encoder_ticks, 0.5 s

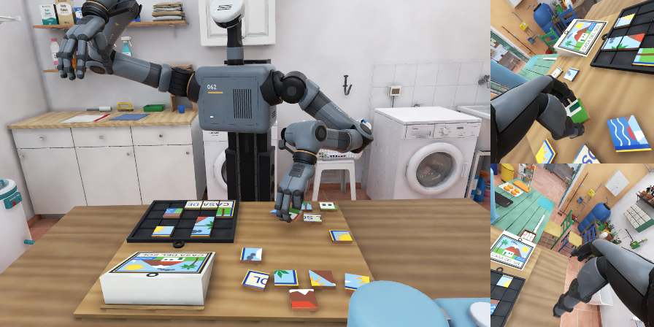R joints 93 79 -52 112 87 -92 55, 563 -200 453, 0 0 -100, 100 0 0, 96, tips 17 -13 122, 29 106 123, 6 107 125, -18 107 121. L joints -8 53 -5 135 41 -74 22, 462 282 71, -5 2 -100, -96 26 5, 46, tips 16 -15 123, 26 -77 124, 6 -77 125, -13 -40 59. Torso joints 716. Base. Camera 1251 410 497, -90 -29 -34, -29 96 -3
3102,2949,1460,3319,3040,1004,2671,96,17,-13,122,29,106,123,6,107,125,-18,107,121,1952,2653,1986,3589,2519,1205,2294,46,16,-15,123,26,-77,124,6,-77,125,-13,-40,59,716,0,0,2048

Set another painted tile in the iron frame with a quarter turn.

3101,2949,1460,3319,3040,1004,2671,96,17,-13,122,29,106,124,6,107,125,-18,107,121,2232,2622,1745,3527,2664,1173,2096,31,17,-23,123,26,-72,124,6,-72,124,-13,-42,57,716,0,0,2048
